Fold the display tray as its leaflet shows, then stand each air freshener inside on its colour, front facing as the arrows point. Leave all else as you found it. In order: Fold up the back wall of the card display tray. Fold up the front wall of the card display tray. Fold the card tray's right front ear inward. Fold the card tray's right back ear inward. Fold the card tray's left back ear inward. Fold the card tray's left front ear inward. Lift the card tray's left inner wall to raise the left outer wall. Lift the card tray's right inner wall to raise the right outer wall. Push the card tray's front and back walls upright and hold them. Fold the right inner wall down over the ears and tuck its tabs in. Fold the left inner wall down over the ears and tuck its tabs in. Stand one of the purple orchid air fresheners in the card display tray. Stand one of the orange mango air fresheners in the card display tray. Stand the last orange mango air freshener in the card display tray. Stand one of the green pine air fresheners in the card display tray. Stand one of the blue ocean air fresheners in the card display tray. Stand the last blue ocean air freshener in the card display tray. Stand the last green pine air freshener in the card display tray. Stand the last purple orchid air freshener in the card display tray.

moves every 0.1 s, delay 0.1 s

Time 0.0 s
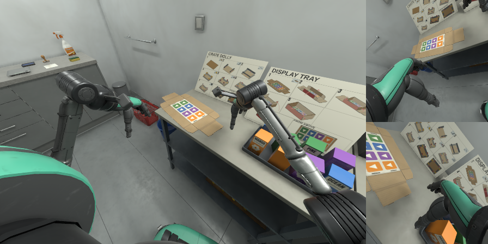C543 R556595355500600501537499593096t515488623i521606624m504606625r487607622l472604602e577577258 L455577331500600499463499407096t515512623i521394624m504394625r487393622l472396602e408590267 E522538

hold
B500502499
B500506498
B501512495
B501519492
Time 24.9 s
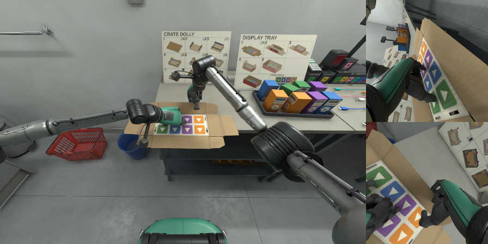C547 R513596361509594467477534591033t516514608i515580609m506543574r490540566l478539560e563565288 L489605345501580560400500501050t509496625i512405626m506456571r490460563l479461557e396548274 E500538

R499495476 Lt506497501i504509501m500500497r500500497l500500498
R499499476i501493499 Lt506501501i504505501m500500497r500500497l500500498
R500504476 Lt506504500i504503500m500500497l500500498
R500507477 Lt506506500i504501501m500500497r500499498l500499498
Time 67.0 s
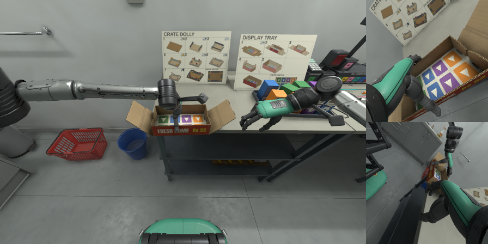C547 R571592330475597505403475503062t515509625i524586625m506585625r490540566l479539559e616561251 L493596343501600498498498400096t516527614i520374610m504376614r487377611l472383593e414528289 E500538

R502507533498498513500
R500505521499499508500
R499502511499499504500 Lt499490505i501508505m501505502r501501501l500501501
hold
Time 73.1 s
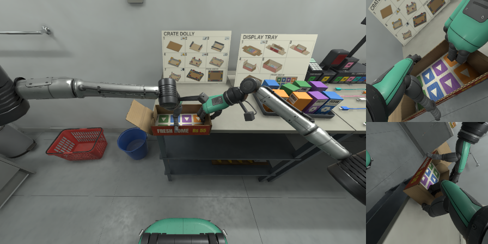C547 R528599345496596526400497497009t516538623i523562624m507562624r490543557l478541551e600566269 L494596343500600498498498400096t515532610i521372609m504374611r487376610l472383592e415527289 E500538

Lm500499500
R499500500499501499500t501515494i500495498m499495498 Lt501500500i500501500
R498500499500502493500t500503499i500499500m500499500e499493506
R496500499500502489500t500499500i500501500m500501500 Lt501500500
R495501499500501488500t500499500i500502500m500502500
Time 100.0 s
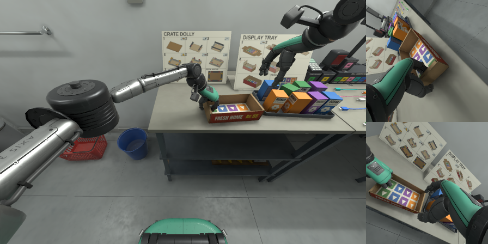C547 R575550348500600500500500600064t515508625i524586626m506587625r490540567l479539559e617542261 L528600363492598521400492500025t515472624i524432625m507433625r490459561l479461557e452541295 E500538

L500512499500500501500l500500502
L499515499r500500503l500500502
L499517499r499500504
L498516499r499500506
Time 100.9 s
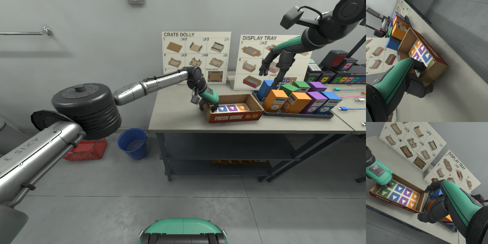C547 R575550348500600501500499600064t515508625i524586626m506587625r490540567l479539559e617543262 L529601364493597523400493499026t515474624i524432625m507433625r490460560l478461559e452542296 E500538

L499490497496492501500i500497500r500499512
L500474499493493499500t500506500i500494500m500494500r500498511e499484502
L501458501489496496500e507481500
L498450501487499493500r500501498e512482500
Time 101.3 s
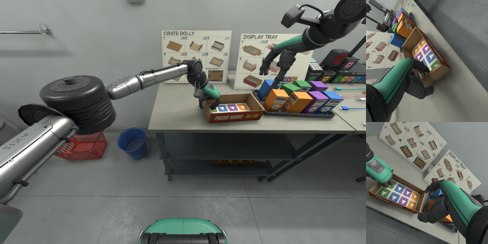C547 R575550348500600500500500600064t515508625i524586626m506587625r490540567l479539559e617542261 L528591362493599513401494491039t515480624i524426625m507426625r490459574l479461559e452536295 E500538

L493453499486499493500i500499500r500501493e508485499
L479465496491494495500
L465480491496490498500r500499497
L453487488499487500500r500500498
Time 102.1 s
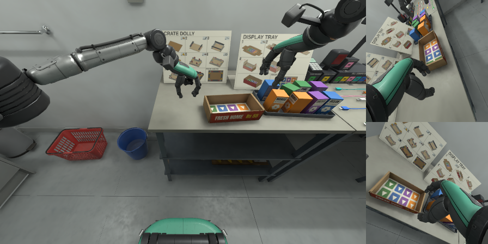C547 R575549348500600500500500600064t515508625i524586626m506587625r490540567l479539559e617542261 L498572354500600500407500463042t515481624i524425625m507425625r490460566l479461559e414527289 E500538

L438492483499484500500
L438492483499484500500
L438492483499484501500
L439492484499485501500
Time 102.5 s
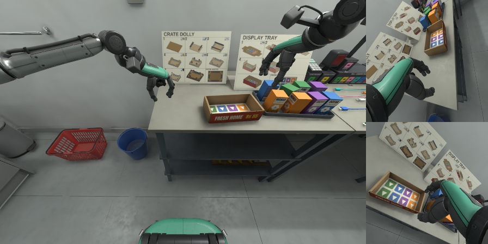C547 R575550348500600500500500600064t515508625i524586626m506587625r490540567l479539559e617542261 L472569346501600500418501443042t515481624i524425625m507425625r490460566l479461559e393526274 E500538

L439492484499485500500e464498456
L438492484499484500500
L438491484499484501500
L438491484500484501500
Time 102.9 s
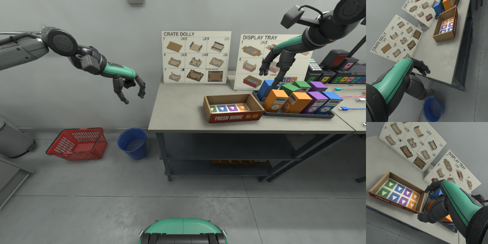C547 R575550348500600500500500600064t515508625i524586626m506587625r490540567l479539559e617542261 L447566339501600500433500426042t515481624i524425625m507425625r490460566l479461559e380526256 E500538

L438491484500484501500
L438491484499484500500
L439492484499484500500
L448493486500487501500
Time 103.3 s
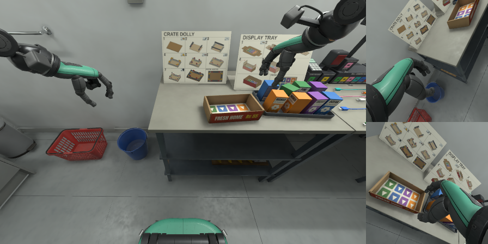C547 R575550348500600500500500600064t515508625i524586626m506587625r490540567l479539559e617542261 L421562332501600500452500413042t515481624i524425625m507425625r490460566l479461559e373529237 E500538

L471496492500493501500
L491499498
hold
hold
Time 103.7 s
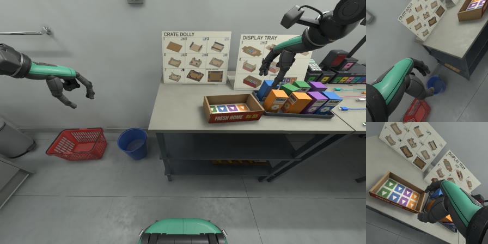C547 R575550348500600500500500600064t515508625i524586626m506587625r490540567l479539559e617542261 L414561330501600500457500410042t515481624i524425625m507425625r490460566l479461559e372529232 E500538

hold
hold
L501499499
hold
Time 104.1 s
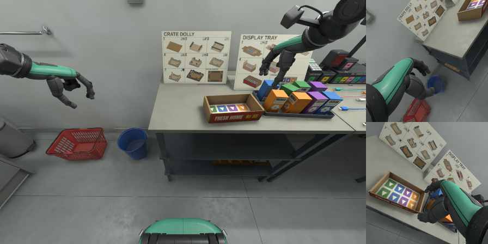C547 R575550348500600500500500600064t515508625i524586626m506587625r490540567l479539559e617542261 L414561330500600500457500410042t515481624i524425625m507425625r490460566l479461559e373529233 E500538

hold
hold
B501498500
B504490500
B509478500
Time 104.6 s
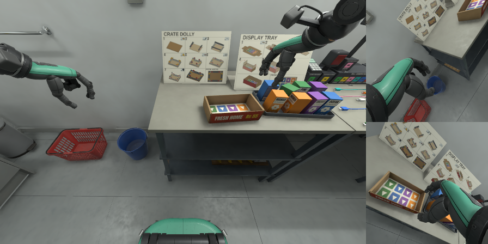C547 R575550348500600501500499600064t515508625i524586626m506587625r490540567l479539559e618542262 L414561330501600500457500410042t515481624i524425625m507425625r490460566l479461559e374529233 E500538

L503499501 B514464500
B518453499
B521445499
B523442499
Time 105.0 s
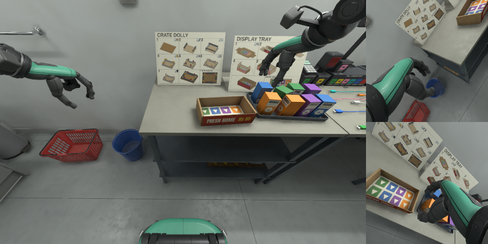C547 R575550348500600500500500600064t515508625i524586626m506587625r490540567l479539559e620542262 L414561330501600500457500410042t515481624i524425625m507425625r490460566l479461559e376529234 E500538

B523441500
B522443500
B519449500
B516458499
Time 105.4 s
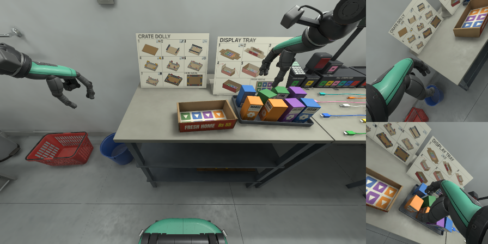C547 R575550348500600500500500600064t515508625i524586626m506587625r490540567l479539559e619542262 L414561330500600500457500410042t515481624i524425625m507425625r490460566l479461559e375529233 E500538

B512469499
B507482499
hold
hold
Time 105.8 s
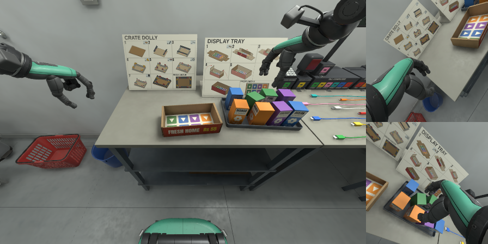C547 R575550348500600500500500600064t515508625i524586626m506587625r490540567l479539559e616542261 L414561330500600500457500410042t515481624i524425625m507425625r490460566l479461559e371529232 E500538

hold
hold
hold
hold
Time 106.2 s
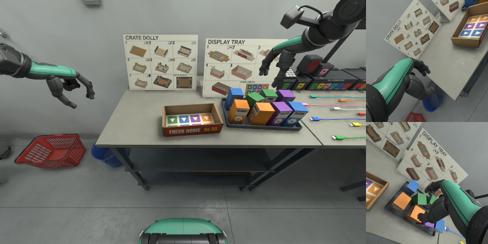C547 R575550348500600500500500600064t515508625i524586626m506587625r490540567l479539559e617542261 L414561330501600500457500410042t515481624i524425625m507425625r490460566l479461559e373529233 E500538

B504498500
B511494500
B515491500
B512493500
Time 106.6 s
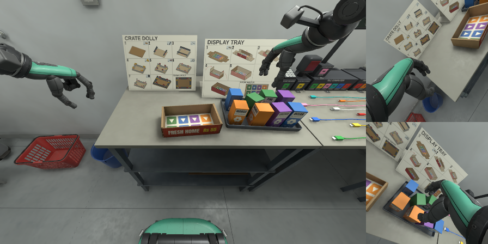C547 R575549348500600501500499600064t515508625i524586626m506587625r490540567l479539559e618543263 L414561330501600500457501410042t515481624i524425625m507425625r490460566l479461559e374530234 E500538

hold
hold
hold
hold
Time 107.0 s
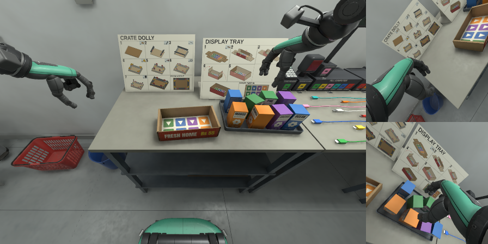C547 R575550348500600500500500600064t515508625i524586626m506587625r490540567l479539559e617542261 L414561330500600500457500410042t515481624i524425625m507425625r490460566l479461559e372529232 E500538

Rt500499500
hold
hold
hold
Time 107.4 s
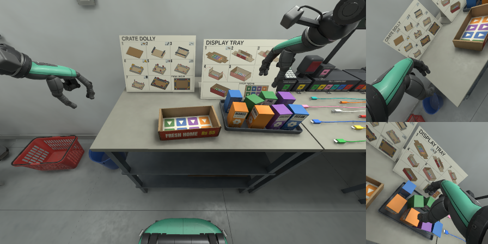C547 R575550348500600500500500600065t515507625i524586626m506587625r490540567l479539559e617542261 L414561330500600500457500410042t515481624i524425625m507425625r490460566l479461559e372529232 E500538

hold
hold
R519516497500498500500t500498500i500502500m500502500
R538531494500496500500
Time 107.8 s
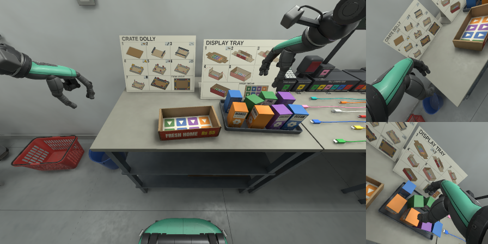C547 R576550348500600501500499600065t515507625i524586626m506587625r490540567l479539559e618543259 L414561330500600500457500410042t515481624i524425625m507425625r490460566l479461559e373529233 E500538

R548538492500495501500m500501500
R545535492500495501500
R539531493500496500500
R531525495500497500500
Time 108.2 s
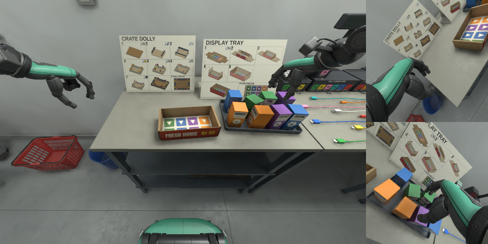C547 R594565345500600500493500600068t515505625i524588626m506588625r490540567l479539559e625541244 L414561330500600500457500410042t515481624i524425625m507425625r490460566l479461559e372529233 E500538

R521517497
R513510498500499500500
R506504499
hold
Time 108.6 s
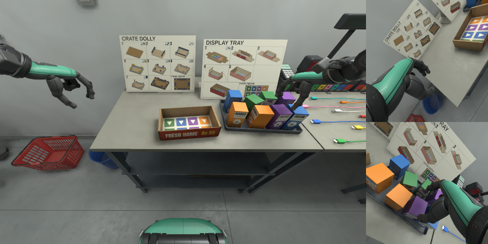C547 R602572344500600500490500600068t515505625i524588626m506588625r490540567l479539559e627539239 L414561330500600500457500410042t515481624i524425625m507425625r490460566l479461559e372529232 E500538

hold
R500509496
R501517492
R502519493
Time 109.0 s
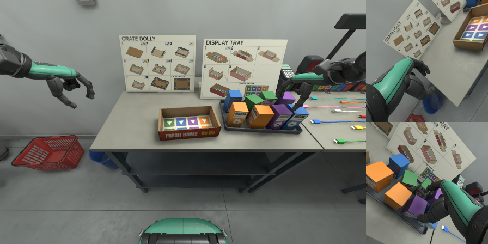C547 R602574343500600500491500600068t515505625i524588626m506588625r490540567l479539559e627538237 L414561330500600500457500410042t515481624i524425625m507425625r490460566l479461559e373529232 E500538

R501515497
R500514499500500499500
R500514500
R500509500
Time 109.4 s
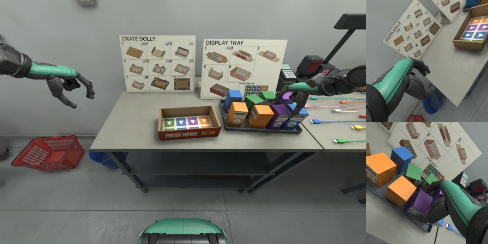C547 R602581341500600500490500600068t515505625i524588626m506588625r490540567l479539559e628538236 L414561330500600500457500410042t515481624i524425625m507425625r490460566l479461559e372529232 E500538

hold
hold
Rt500501500i500498500m500497500
Rt500504500i500496500m500495500
Ri500496500m500495500
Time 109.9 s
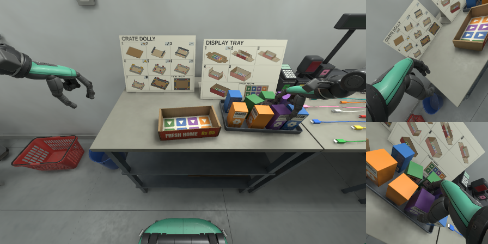C547 R603583342501600500491500600067t515505625i524587626m506587625r490540567l479539559e628538236 L414561330500600500457500410042t515481624i524425625m507425625r490460566l479461559e372529233 E500538

Ri500496500m500495500
Rt500503500i500495500m500495500
Rt500503500m500495500
Rt500499500i500495500m500500499
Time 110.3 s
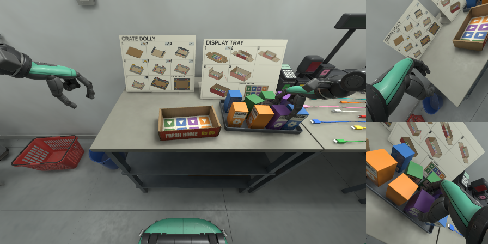C547 R603582342501600500491500600058t515509625i524582626m506582625r490540567l479539559e628538236 L414561330500600500457500410042t515481624i524425625m507425625r490460566l479461559e372529232 E500538

Rt500502500i500499500m500499500r500500499
Rt500508499i499498499m500497499r500500497l500500498
Rt501513499i499497499m500494499l501500497
R500498500i499496499r500500497
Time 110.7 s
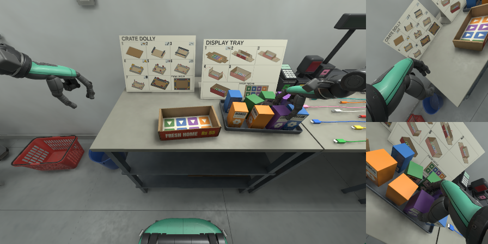C547 R603583342501600500491500600057t515510624i524581625m506581625r490540565l478539558e628538236 L414561330500600500457500410042t515481624i524425625m507425625r490460566l479461559e372529232 E500538

R500493500t500512499i500493500m500492499r500500497l501501497
R500486500r500500497
R500475500r500500497l500501498
R500466500r500500497l500500498
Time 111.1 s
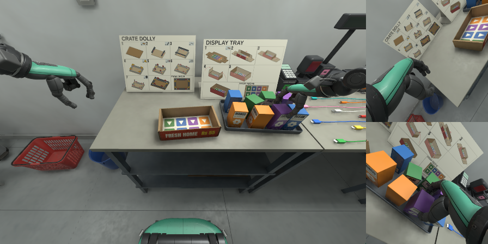C547 R603579341501600500491500600055t515510624i524580625m507580625r490540561l479540555e627538236 L414561330500600500457500410042t515481624i524425625m507425625r490460566l479461559e372529232 E500538

R500460500
R499458500r500501497l500501498
R500457500
R499461500
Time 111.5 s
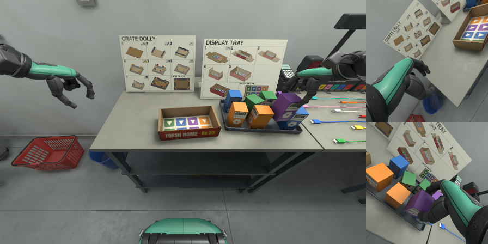C547 R602563342501600500491500600055t515510624i524580625m507580625r490541558l478541553e627538240 L414561330500600500457500410042t515481624i524425625m507425625r490460566l479461559e372529232 E500538

R500475500r500501498l500501499
R500490499
hold
Rr500502499
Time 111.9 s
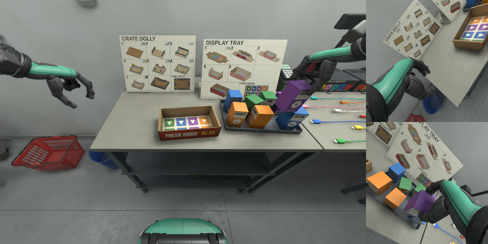C547 R603554341501600500491500600055t515510624i524580625m507580625r490542556l478542551e626538242 L414561330500600500457500410042t515481624i524425625m507425625r490460566l479461559e372529232 E500538

hold
hold
R477498502e497502509
R455496504e493506520
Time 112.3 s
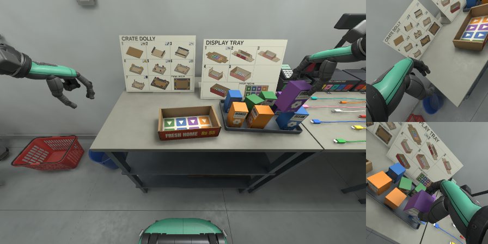C547 R600554342501600500491500600055t515510624i524580625m507580625r490543556l478542551e625539243 L414561330500600500457500410042t515481624i524425625m507425625r490460566l479461559e372529233 E500538

R443495505
R443496505
R443496505
R444497504
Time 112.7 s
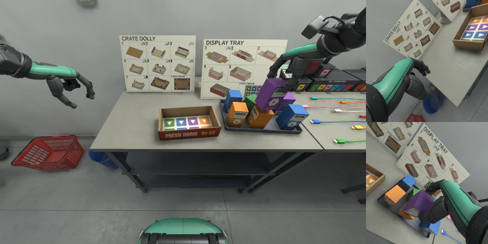C547 R576553344501600500491500600055t515510624i524580625m507580625r490543556l478542551e620543256 L414561330500600500457500410042t515481624i524425625m507425625r490460566l479461559e373529232 E500538

R444497504
R444498504
R444499504
R444501504e471501532
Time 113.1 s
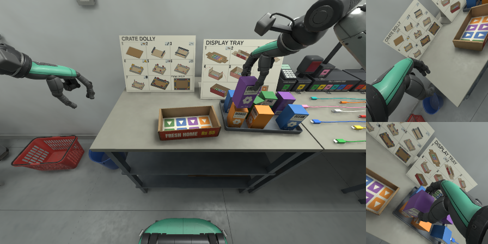C547 R553552345500600500491500600055t515510624i524580625m507580625r490543556l478542551e609546270 L414561330500600500457500410042t515481624i524425625m507425625r490460566l479461559e372529232 E500538

R444502504t502513499e469499530
R445503504
R444503504
R445504504
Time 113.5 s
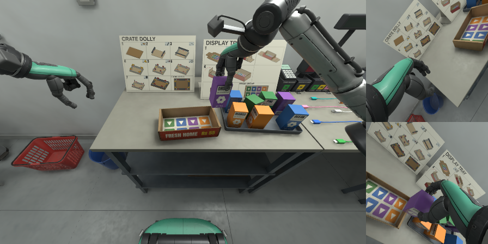C547 R530553347500600500491500600055t516510624i524580625m507580625r490543556l478542551e595546282 L414561330500600500457500410042t515481624i524425625m507425625r490460566l479461559e372529233 E500538

R451504504
R460503503
R473502502
R484500501t500512499
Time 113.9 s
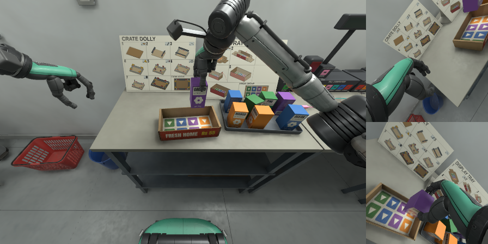C547 R513555349501600500491500600055t516510624i524580625m507580625r490543556l478542551e583546289 L414561330500600500457500410042t515481624i524425625m507425625r490460566l479461559e373529232 E500538

R493499500
hold
hold
R501500500
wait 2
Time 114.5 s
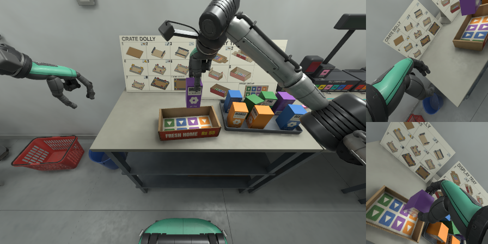C547 R511555349500600500491500600055t516510624i524580625m507580625r490543556l478542551e582546290 L414561330500600500457500410042t515481624i524425625m507425625r490460566l479461559e372529232 E500538

R502499500
hold
Rt499513499
hold
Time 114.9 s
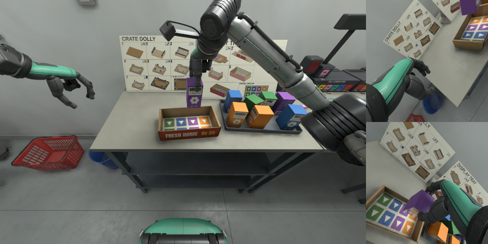C547 R512555349500600500491500600055t516510624i524580625m507580625r490543556l478542551e582546290 L414561330500600500457500410042t515481624i524425625m507425625r490460566l479461559e372529232 E500538

hold
R503502499
R505505499
R504510500
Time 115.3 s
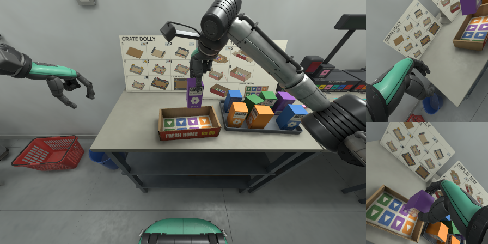C547 R513556349500600500491500600055t515510624i524580625m507580625r490543556l478542551e583546289 L414561330500600500457500410042t515481624i524425625m507425625r490460566l479461559e373529232 E500538

R502515500
R500521499e506507496
R500523499
R501524499
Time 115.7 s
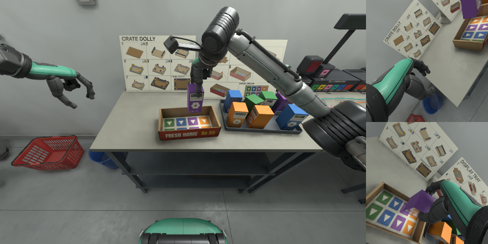C547 R513564349500600500491500600055t515510624i524580625m507580625r490543556l478542551e585549287 L414561330500600500457500410042t515481624i524425625m507425625r490460566l479461559e373529232 E500538

R500523500
R500525501
R500527502
R500527502
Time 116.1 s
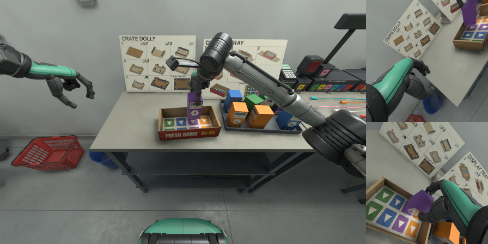C547 R513575349500600500491500600055t515510624i524580625m507580625r490543556l478542551e586554285 L414561330500600500457500410042t515481624i524425625m507425625r490460566l479461559e373529232 E500538

R500523501
R500517500
R500511500t501509500i500496500m499495499
R500506500t500503500i500499500m500498500
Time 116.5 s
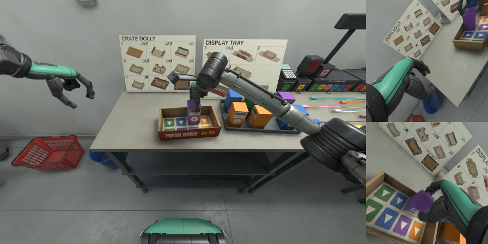C547 R513583350500600500491500600055t515510624i524580626m506580625r490543556l478542551e587558284 L414561330500600500457500410042t515481624i524425625m507425625r490460566l479461559e372529232 E500538

Rt500499500i500501500m500501500
Rt500499500i500502500m500502500
Rt500499500i500502500m500502500
Rt500498500i500503500m500502500
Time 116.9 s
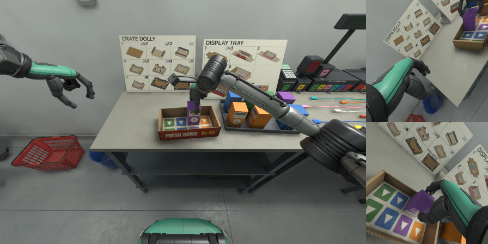C547 R513583350500600500491500600059t515508624i524582626m506582625r490543556l478542551e587558283 L414561330500600500457500410042t515481624i524425625m507425625r490460566l479461559e373529232 E500538

Rt500495500i500506500m500506500r500499501l500499501
Rt500497500m500506500r500499502l500500503
Rt500499500r500498506l500499504
Rt500501500r500499504l501497504
